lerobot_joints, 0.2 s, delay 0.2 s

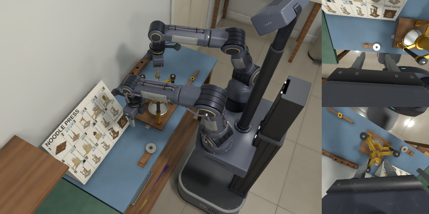R joints -72 50 -59 63 22 95 170, 426 75 1139, 0 -1 -100, -53 85 -1, 50. L joints -21 6 -29 97 -18 76 -4, 397 324 1070, 0 0 -100, 0 -100 0, 60. Torso joints 498. Base. Camera -28 857 2077, 29 -51 -81, -87 -48 -1
{"right_j1.pos": -72.4, "right_j2.pos": 49.7, "right_j3.pos": -58.6, "right_j4.pos": 62.8, "right_j5.pos": 21.8, "right_j6.pos": 94.7, "right_j7.pos": 170.4, "right_grip.pos": 45, "left_j1.pos": -21.4, "left_j2.pos": 6.1, "left_j3.pos": -28.9, "left_j4.pos": 96.6, "left_j5.pos": -17.5, "left_j6.pos": 76.1, "left_j7.pos": -3.5, "left_grip.pos": 55, "t1.pos": 497.9, "forward.pos": 0.0, "left.pos": 0.0, "turn_left.pos": 0.0}

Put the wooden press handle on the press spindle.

{"right_j1.pos": -74.8, "right_j2.pos": 40.6, "right_j3.pos": -59.3, "right_j4.pos": 73.5, "right_j5.pos": 14.8, "right_j6.pos": 90.9, "right_j7.pos": 156.1, "right_grip.pos": 43, "left_j1.pos": -21.4, "left_j2.pos": 6.1, "left_j3.pos": -28.9, "left_j4.pos": 96.6, "left_j5.pos": -17.5, "left_j6.pos": 76.1, "left_j7.pos": -3.5, "left_grip.pos": 55, "t1.pos": 497.8, "forward.pos": 0.0, "left.pos": 0.0, "turn_left.pos": 0.0}
